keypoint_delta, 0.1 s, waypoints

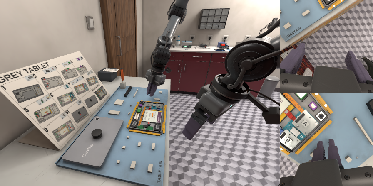R 55 339 640, -23 97 3, -71 -19 67, 13. L 167 257 285, -16 96 23, 82 0 58, 94. Base. Camera 395, -1 47 88, 100 1 0

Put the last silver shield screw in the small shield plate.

R479497548551500497534510467 L501501500 B501500500
